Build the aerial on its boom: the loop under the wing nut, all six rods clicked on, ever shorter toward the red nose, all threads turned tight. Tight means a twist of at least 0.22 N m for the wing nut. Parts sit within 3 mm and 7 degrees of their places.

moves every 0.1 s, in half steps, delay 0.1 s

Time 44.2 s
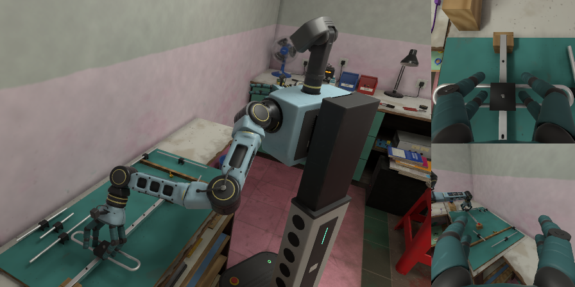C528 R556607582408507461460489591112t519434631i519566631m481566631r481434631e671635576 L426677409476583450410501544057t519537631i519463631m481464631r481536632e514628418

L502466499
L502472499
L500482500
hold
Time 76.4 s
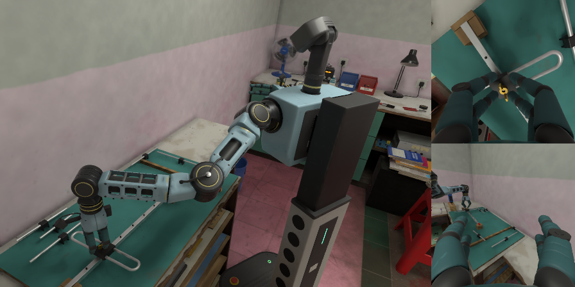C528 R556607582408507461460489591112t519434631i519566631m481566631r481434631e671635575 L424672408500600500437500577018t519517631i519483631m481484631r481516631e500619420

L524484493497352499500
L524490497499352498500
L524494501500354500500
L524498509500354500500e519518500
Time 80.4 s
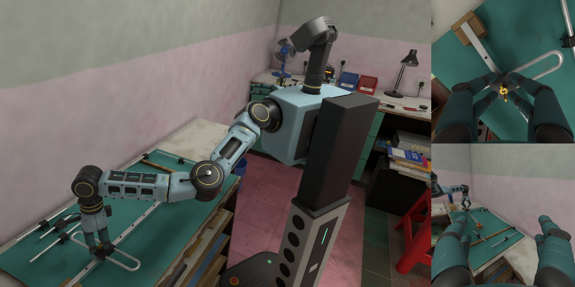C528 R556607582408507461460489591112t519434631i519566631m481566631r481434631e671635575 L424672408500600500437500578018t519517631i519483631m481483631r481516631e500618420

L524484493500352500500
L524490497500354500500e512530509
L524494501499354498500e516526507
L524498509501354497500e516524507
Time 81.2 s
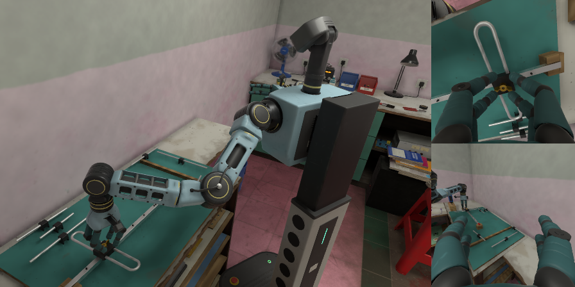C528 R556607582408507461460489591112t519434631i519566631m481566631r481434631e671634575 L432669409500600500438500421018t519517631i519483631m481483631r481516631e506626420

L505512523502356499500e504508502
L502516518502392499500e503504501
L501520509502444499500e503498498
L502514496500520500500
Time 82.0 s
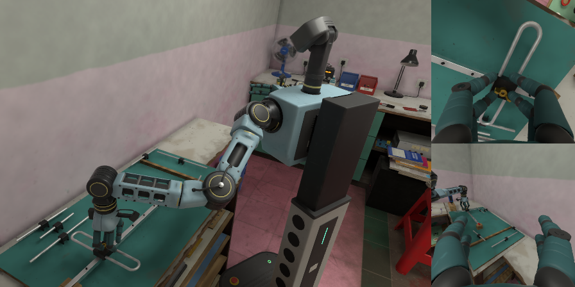C528 R556607582408507461460489591112t519434631i519566631m481566631r481434631e671635575 L433673411500600500484500401018t519517631i519483631m481482631r481517631e508624418

L487498482500646500500e487468490
L484498486500648500500e482472494
L482498490498648501500e478484502
L481498495499648503500e479486504
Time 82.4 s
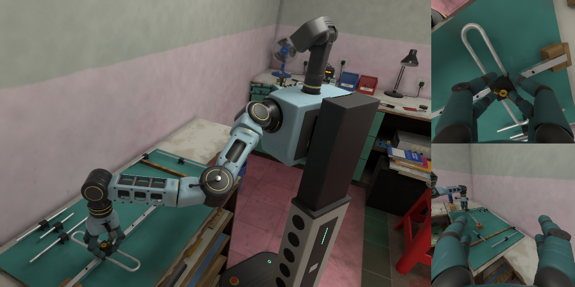C528 R556607582408507461460489591112t519434631i519566631m481566631r481434631e671635575 L430673407501600500413501450018t519517631i519483631m481483631r481517631e506619417

L479498501499646503500m500501500e477494509
L480498505501646502500e479494511
L481498512500646500500e481490507
L485498514498648501500e485488502
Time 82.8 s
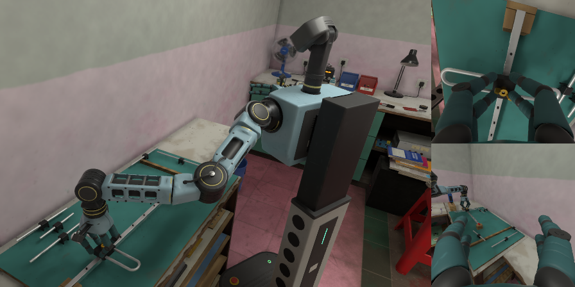C528 R556607582408507461460489591112t519434631i519566631m481566631r481434631e671634575 L426674407500600500407500536018t519517631i519483631m481483631r481518631e502617418

L488498519499648503500e489498505
L494496520501648502500r500499500e495500503
L496498521501640502500
L499498510500566500500
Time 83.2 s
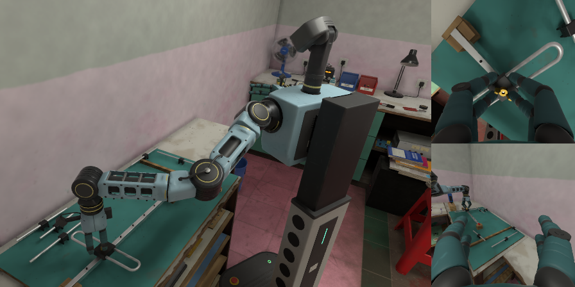C528 R556607582408507461460489591112t519434631i519566631m481566631r481434631e671634575 L424673410500600500470500595018t519517631i519483631m481483631r481517631e500616419

L502496496500470500500
L507492484500396500500
L511488479500364500500
L515486479500354500500e509520504
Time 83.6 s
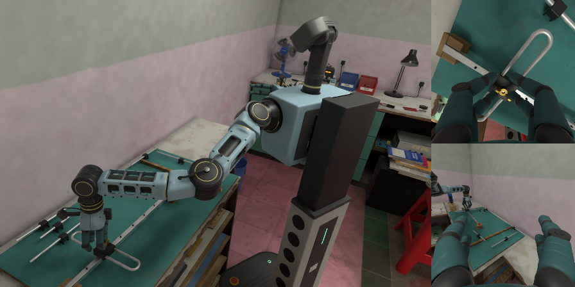C528 R556607582408507461460489591112t519434631i519566631m481566631r481434631e671635575 L423673410500600500475500597018t519517631i519483631m481483631r481517631e499616419

L518482484500352500500e512524504
L521484489500352500500e517522501
L524486493500354500500
L526490496499354498500
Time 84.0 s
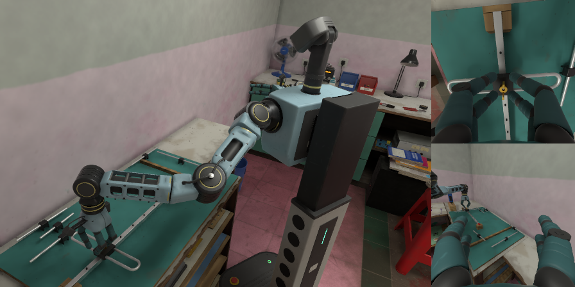C528 R556607582408507461460489591112t519434631i519566631m481566631r481434631e671635576 L426670407500600500409500542018t519517631i519483631m481483631r481517631e502620419

L524494501499354498500
L524496509499352498500
L522498512500352500500e516526507
L518500517500352500500e514518503
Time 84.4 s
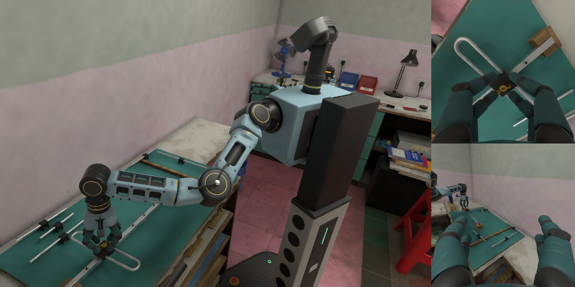C528 R556607582408507461460489591112t519434631i519566631m481566631r481434631e671635575 L430669407500600500410500456018t519517631i519483631m481483631r481517631e505624420

L514502519500354500500e511512503
L511506521502354499500e507506500
L506512522502356499500e506502499
L503516517502392499500e503500498
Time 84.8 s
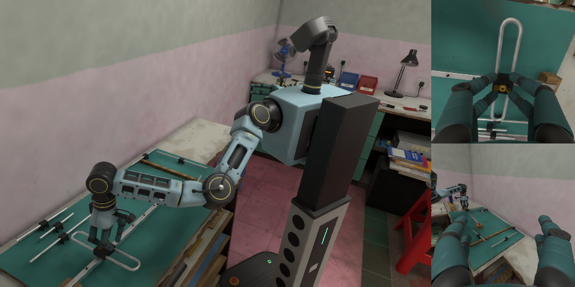C528 R556607582408507461460489591112t519434631i519566631m481566631r481434631e671634575 L433670410500600500478500402018t519517631i519483631m481483631r481517631e508627420

L502520508500444500500e503500498
L502514496500518500500
L503508486500584500500
L499502479500626500500e498476485
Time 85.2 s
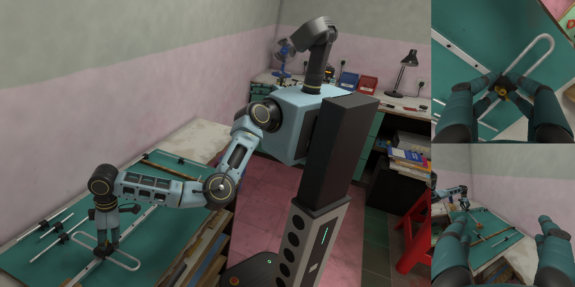C528 R556607582408507461460489591112t519434631i519566631m481566631r481434631e671634575 L433673412500600500520500402018t519517631i519483631m481483631r481517631e508627420

L496498479500642500500e494476487
L490498480500646500500e489474490
L487498482500648500500
L484498486501648502500
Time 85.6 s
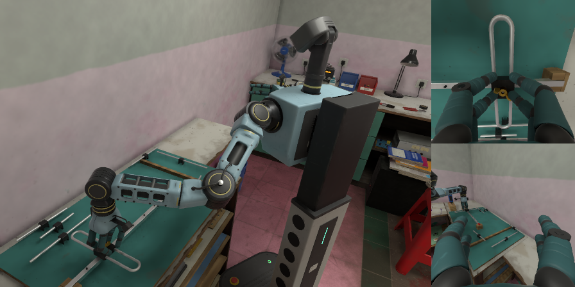C528 R556607582408507461460489591112t519434631i519566631m481566631r481434631e671635575 L432673409500600500444500417018t519517631i519483631m481483631r481517631e508622417

L482498490501648502500e480484503
L481498495500648500500e478488506
L478498499498648501500e476494510
L480498505498648501500e477494509
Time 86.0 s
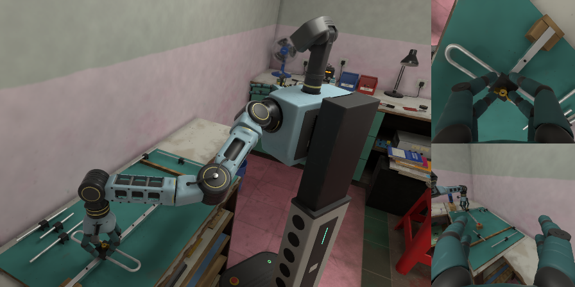C528 R556607582408507461460489591112t519434631i519566631m481566631r481434631e671634575 L428674407500600500400500492018t519517631i519483631m481483631r481517631e504618417

L480498510501646502500m500500499e479492508
L485498514501646502500e486490504
L487498517501648502500e490498506
L494498520501648502500r500499499e495498503
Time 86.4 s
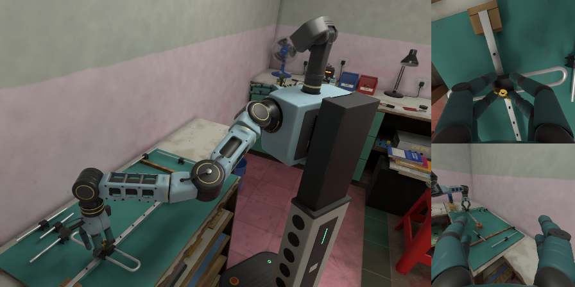C528 R556607582408507461460489591112t519434631i519566631m481566631r481434631e671635575 L425674408500600500431500573018t519517631i519483631m481483631r481517631e500616419

L498498523500644500500e497494499
L501498516500608500500
Lm500500501
L502496503501520502500
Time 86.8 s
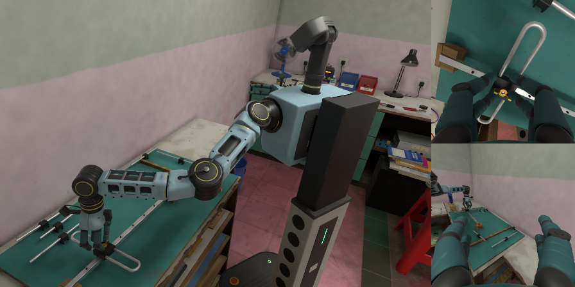C528 R556607582408507461460489591112t519434631i519566631m481566631r481434631e671635575 L423674412500600500508500600018t519517631i519483631m481483630r481517631e499616419

hold
Lm500501500
L502498499500498500500m500501500
L503498493500460500500
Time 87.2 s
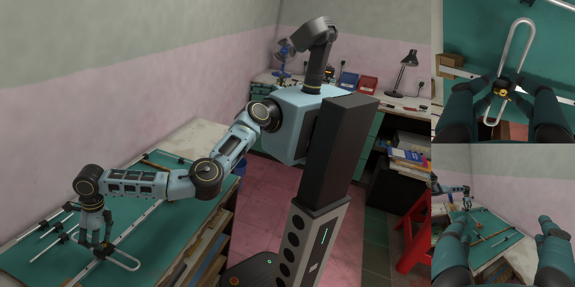C528 R556607582408507461460489591112t519434631i519566631m481566631r481434631e671635575 L423674412500600500517500599018t519517631i519483631m481483631r481518631e500615418

L505496485500412500500r500498500
L507492481500374500500
L511488479500358500500r500499500
L515484482500354500500r500501500e508520505
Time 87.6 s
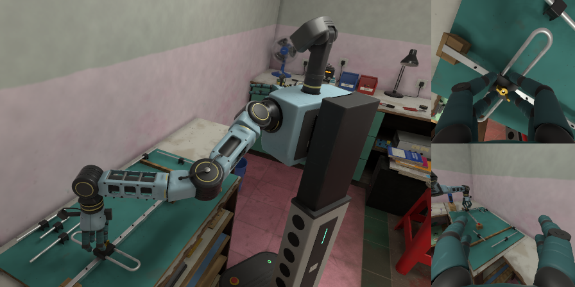C528 R556607582408507461460489591112t519434631i519566631m481566631r481434631e671635575 L424673410500600500475500597018t519517631i519483631m481483631r481516631e500616419

L518484484500354500500e512524504
L521484489500354500500e515528505
L524486493499352498500e516528507
L524490497499352498500e515530509
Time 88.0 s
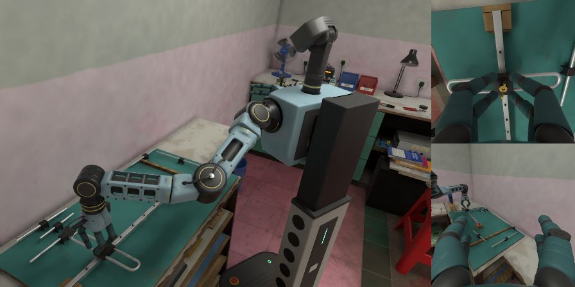C528 R556607582408507461460489591112t519434631i519566631m481566631r481434631e671635575 L426671407500600500409500542018t519517631i519483631m481483631r481517631e502620419

L524494501499352498500
L523498507500354500500e518524506
L522498512500354500500e520514497
L519500516500354500500e518512498
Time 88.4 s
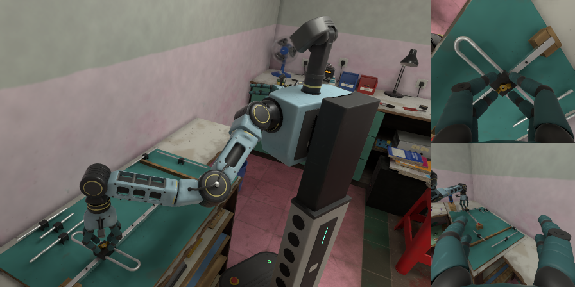C528 R556607582408507461460489591112t519434631i519566631m481566631r481434631e671634575 L430669407500600500410500455018t519517631i519483631m481483631r481517631e505625421

L517500520502352499500e512508497
L511506521502352499500e509506499
L505512523502356499500e504508502
L502518518502392499500e500510507
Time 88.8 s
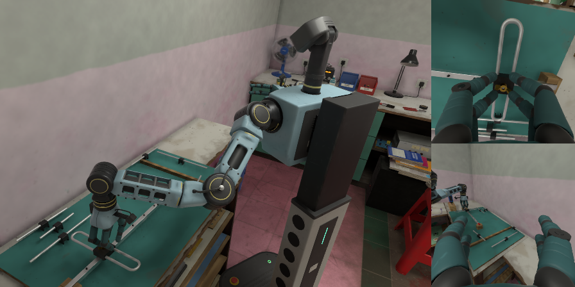C528 R556607582408507461460489591112t519434631i519566631m481566631r481434631e671635575 L433670410500600500479500402018t519517631i519483631m481484631r481517631e508627420

L502520508502444499500
L502514496500518500500
L502508485500584500500
L499500479500626500500
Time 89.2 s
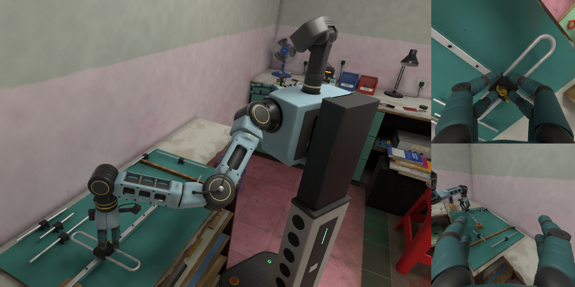C528 R556607582408507461460489591112t519434631i519566631m481566631r481434631e671635575 L433673412500600500520500402018t519517631i519483631m481484631r481517631e508628421

L496498479500642500500e498474485
L492498479500646500500e491474489
L487498482501648502500e488474491
L484498486501648502500r500499500
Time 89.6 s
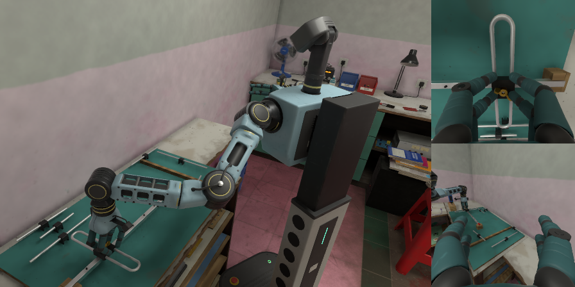C528 R556607582408507461460489591112t519434631i519566631m481566631r481434631e671635575 L432674409501600500444500417018t519517631i519483631m481483631r481518631e507623418

L482498490501648502500
L481498495498648501500m500500499e479484504
L479498501498648501500r500498500e479490508
L480498505499648503500e483490506
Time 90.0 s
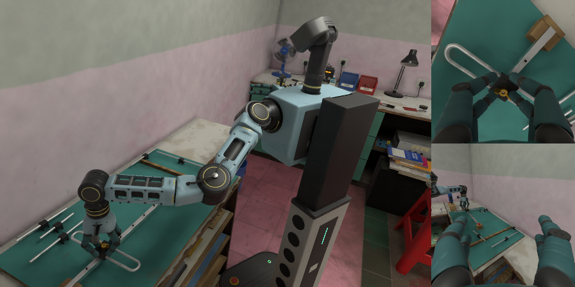C528 R556607582408507461460489591112t519434631i519566631m481566631r481434631e671635575 L428674407501600500400501492018t519517631i519483631m481483631r481518631e504618417

L482496509501644502500r500497500e482494509
L489498509500608500500e488498507
L494498506500560500500m500502500e493504507
Lr500496499
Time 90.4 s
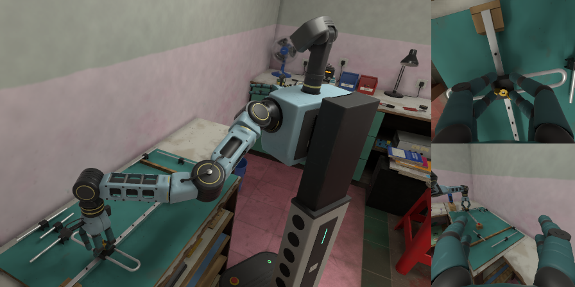C528 R556607582408507461460489591112t519434631i519566631m481566631r481434631e671634575 L425674408500600500426500568018t519517631i519483631m481482631r481519632e500617419

hold
Lm500503499r500495499
hold
Lm500504499
L504498500r500494498
hold
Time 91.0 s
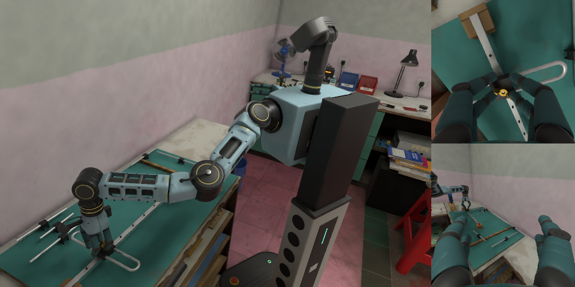C528 R556607582408507461460489591112t519434631i519566631m481566631r481434631e671635576 L424674408500600500432500573018t519517631i519483631m481482631r481518632e500617419

hold
Lm500505498r500494498
hold
Lm500506498
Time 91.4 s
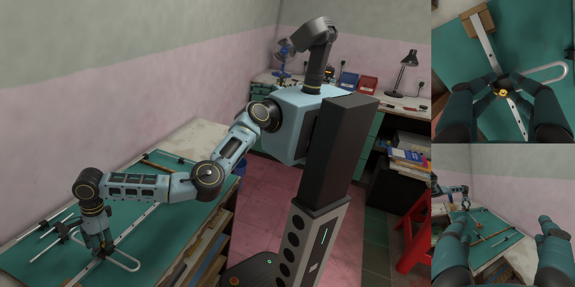C528 R556607582408507461460489591112t519434631i519566631m481566631r481434631e671635575 L425674408500600500432500573018t519517631i519483631m481481631r481518631e500617419

Lr500493498
L502498503500524500500
L499498510500568500500m500506498
L496498517500610500500m500507498e496492500
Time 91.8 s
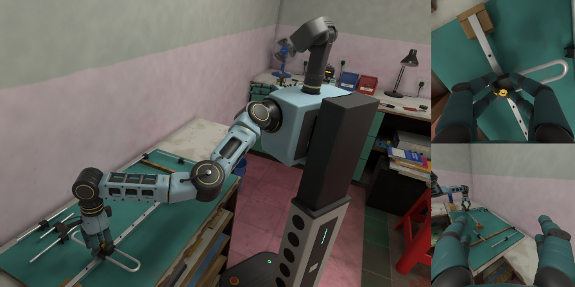C528 R556607582408507461460489591112t519434631i519566631m481566631r481434631e671635575 L424674409500600500437500577018t519517631i519483631m481482631r481518631e500617419

L498498520500636500500r500492497e499500503
L499498517501610502500e499504503
L502496503501522502500m500508498e501506502
L505494490500434500500
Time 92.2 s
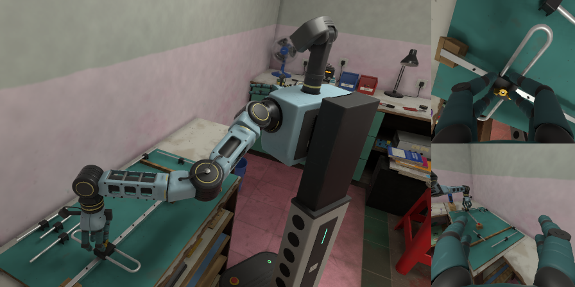C528 R556607582408507461460489591112t519434631i519566631m481566631r481434631e671634575 L424674411500600500496500600018t519517631i519483631m481481632r481518631e500617419

L509490480500380500500m500509497r500491497
L514486480500362500500e506518506
L517482482500356500500r500496499e511518503
L519482486500356500500m500498501r500502501e514516501
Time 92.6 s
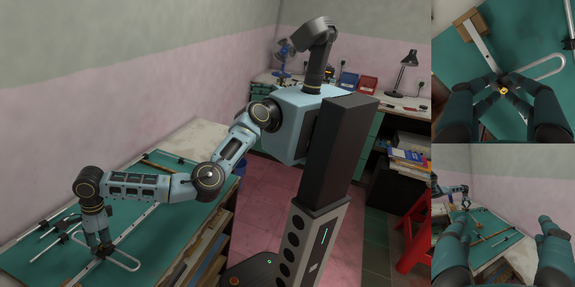C528 R556607582408507461460489591112t519434631i519566631m481566631r481434631e671634575 L425672408500600501433500575018t519517631i519483631m481489629r481511629e500619419

L523484491499354498500m500495502r500506502e514518501
L523488495499354498500m500494502r500506502e516526507
L526492500499354498500
L525496506499354498500
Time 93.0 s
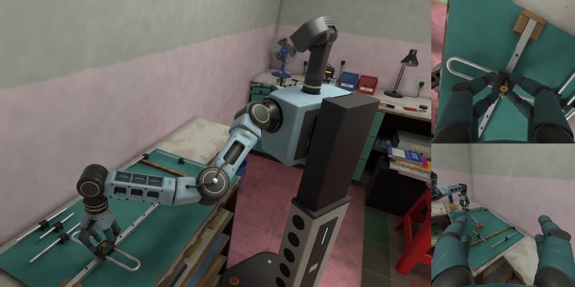C528 R556607582408507461460489591112t519434631i519566631m481566631r481434631e671635575 L429670407500600500400500496018t519517631i519483631m481485631r481515630e503622420

L523498511500352500500e519518500
L519500516500352500500e517506494
L516500518500352500500e515504493
L513504520502354499500e511504498
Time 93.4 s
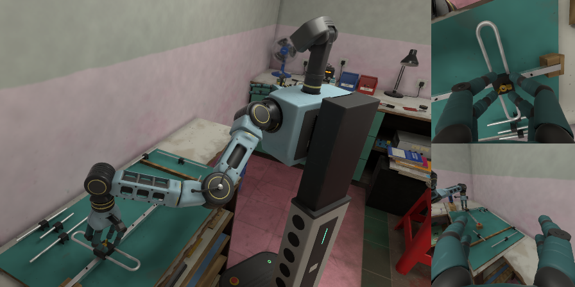C528 R556607582408507461460489591112t519434631i519566631m481566631r481434631e671634575 L432669409500600500441499419018t519517631i519483631m481483631r481516631e507626420

L506510522502354499500e506506501
L504514521502372499500e502506503
L501518513502416499500e502506503
L502520503500478500500
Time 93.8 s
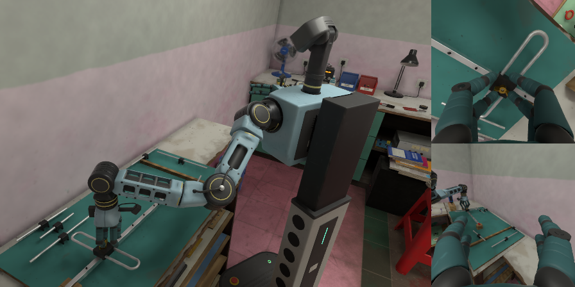C528 R556607582408507461460489591112t519434631i519566631m481566631r481434631e671634575 L433671413500600500519500402018t519517631i519483631m481484630r481516631e508627420

L500520488500548500500
L499518479499600498500m500496502
L498516473499626498500m500495503e497476483
L495516473498636497500m500494504e495478489
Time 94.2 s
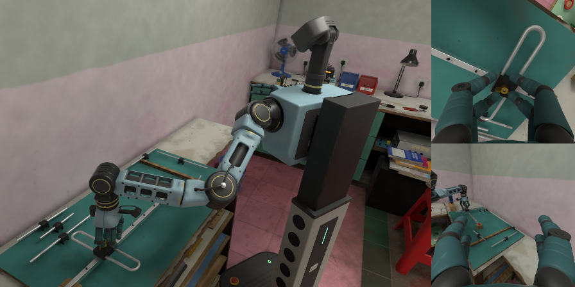C528 R557607582408507461460489591112t519434631i519566631m481566631r481434631e671634575 L433671412499600500491500400018t519517631i519483631m481487628r481516631e509626419

L487516475499638498500m500493505r500501501e488476491
L481510481499640498500m500496503e483470492
L478502490500640500500m500501500r500504502e481468493
L476502499498624501500m500502499r500505502e478480499
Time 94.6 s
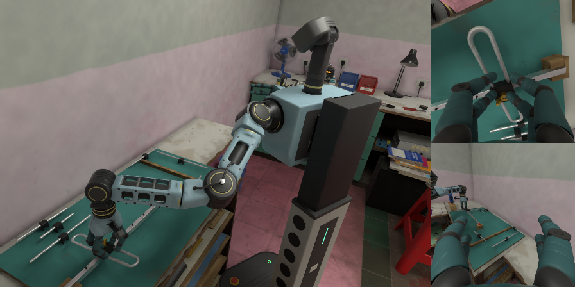C528 R557607581408507461460488591112t519434631i519566631m481566631r481434631e671635576 L433673406500600500421500438018t519517631i519483631m481481632r481513630e508621416

L476502507498582501500r500506502e483492503
hold
Lr500508503
Lr500510504
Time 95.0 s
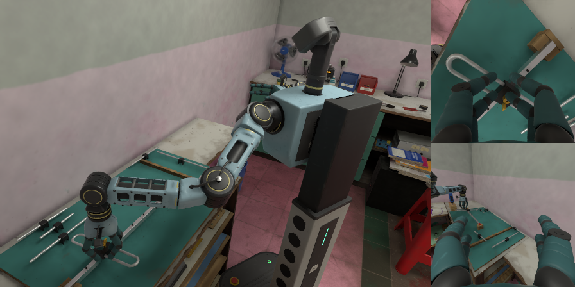C528 R557606580408507461460488591112t519434631i519566631m481566631r481434631e670635576 L431673403500600499403500477018t519517631i519483631m481483631r481511629e506619416

Lr500511505
Lr500512505
Lr500513505
L491502524r500514504
L496502517r500515504
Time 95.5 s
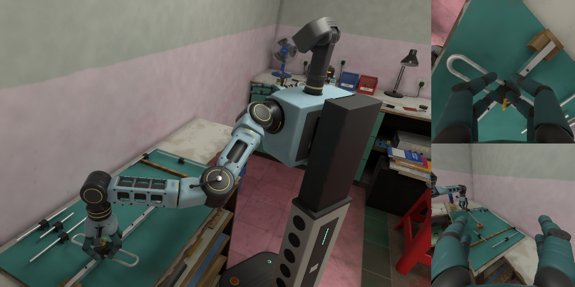C528 R557606580408507461460488591112t519434631i519566631m481566631r481434631e670635576 L431673403500600499403500477018t519517631i519483631m481483631r481512630e506619416

L502502511r500516504
L505502504r500516504
L509500499r500516504
L508500498
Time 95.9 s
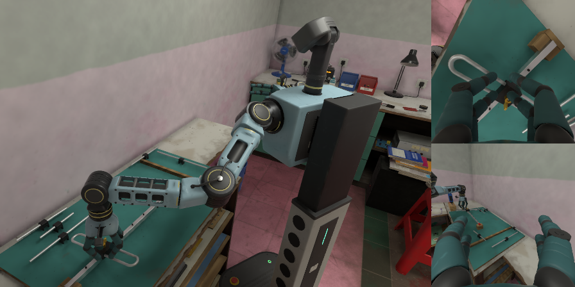C528 R557607581408507461461488591112t519434631i519566631m481566631r481434631e671635576 L432673404500600499402500478018t519517631i519483631m481483631r481515631e507619416

L505498497
L502492496
L501486497r500509501
L500474500r500506500
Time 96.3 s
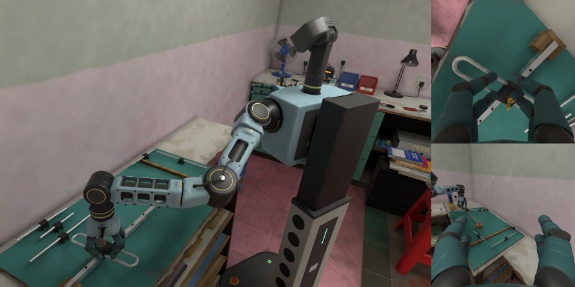C528 R557607582408507461461489591112t519434631i519566631m481566631r481434631e671635575 L433672403500600500402500480018t519517631i519483631m481483631r481523633e508619415

L503466501r500497499
L503464501r500491498
L503468501r500490498
L502476499r500492498
